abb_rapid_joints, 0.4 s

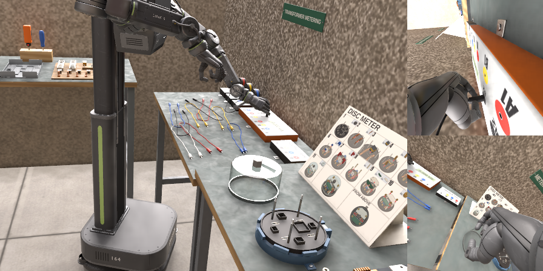R joints 31 109 -39 136 75 -42 36, 391 -346 357, 1 0 -100, 99 17 1, 12, tips 14 22 91, 14 56 91, 5 37 63, -8 34 56, -18 33 50. L joints 53 38 -106 57 -78 -29 108, 629 280 50, 76 30 -58, -48 86 -18, 1, tips 11 -29 89, 15 -47 92, 6 -38 52, -9 -36 47, -18 -36 43. Torso joints 867. Base. Camera 536 -1634 731, -11 91 -40, 98 16 8
T_ROB_R: MoveAbsJ [31.1,108.5,-38.7,135.6,75.0,-41.8,36.3], vmax, fine, tool0;
T_ROB_R: g_MoveTo 11.7;
T_ROB_R: Set_thumb [14.0,22.3,90.7];
T_ROB_R: Set_index [14.5,56.5,91.5];
T_ROB_R: Set_middle [5.1,36.7,62.7];
T_ROB_R: Set_ring [-8.3,33.8,55.7];
T_ROB_R: Set_little [-17.8,33.1,50.0];
T_ROB_L: MoveAbsJ [52.8,37.7,-106.4,56.8,-77.6,-28.9,108.3], vmax, fine, tool0;
T_ROB_L: g_MoveTo 0.8;
T_ROB_L: Set_thumb [11.1,-29.1,89.4];
T_ROB_L: Set_index [15.4,-46.8,92.2];
T_ROB_L: Set_middle [5.6,-38.2,52.4];
T_ROB_L: Set_ring [-8.7,-35.7,46.8];
T_ROB_L: Set_little [-18.4,-35.5,42.8];
Set_torso [867.2];
Set_base [0.0,0.0,0.0];

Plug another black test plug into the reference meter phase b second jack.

T_ROB_R: MoveAbsJ [31.0,108.2,-38.3,135.5,75.2,-42.2,36.1], vmax, fine, tool0;
T_ROB_R: g_MoveTo 11.8;
T_ROB_R: Set_thumb [14.1,22.2,90.7];
T_ROB_R: Set_index [14.4,56.6,91.5];
T_ROB_R: Set_middle [5.0,36.7,62.8];
T_ROB_R: Set_ring [-7.6,33.9,55.7];
T_ROB_R: Set_little [-17.2,33.1,50.1];
T_ROB_L: MoveAbsJ [52.7,38.0,-105.1,59.4,-68.9,-28.0,93.6], vmax, fine, tool0;
T_ROB_L: g_MoveTo 0.0;
T_ROB_L: Set_thumb [19.6,-55.1,68.5];
T_ROB_L: Set_index [23.7,-18.3,65.4];
T_ROB_L: Set_middle [5.6,-38.2,52.3];
T_ROB_L: Set_ring [-9.1,-36.2,47.2];
T_ROB_L: Set_little [-18.0,-35.5,42.8];
Set_torso [866.4];
Set_base [-0.2,-0.1,0.0];
